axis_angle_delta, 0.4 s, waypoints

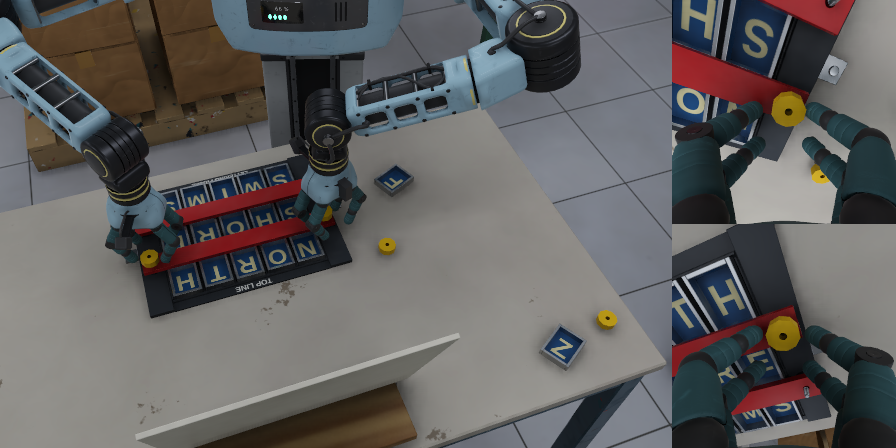R 419 -259 41, 0 0 -100, -1 -100 0, 36, tips 19 -26 131, 19 26 131, -19 26 131, -19 -25 131. L 364 30 41, 0 0 -100, -62 78 0, 36, tips 18 26 131, 19 -26 131, -19 -26 131, -19 26 131. Base. Camera 1066 32 900, -63 1 -78, 1 100 0

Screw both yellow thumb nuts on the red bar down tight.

right position: 0.9 -1.6 0.0; rotation: 0.00 0.00 1.00 61.1; gripper: 3.6; thumb: 0.0 0.0 0.0; index: 0.0 0.1 0.0; middle: 0.0 -0.1 0.0; ring: 0.0 0.0 0.0
left position: -1.7 0.7 0.0; rotation: 0.00 0.00 1.00 60.6; thumb: 0.0 0.0 0.0; index: 0.0 0.0 0.0; middle: 0.0 0.0 0.0; ring: 0.0 0.0 0.0
base: 0.0 0.0 0.0
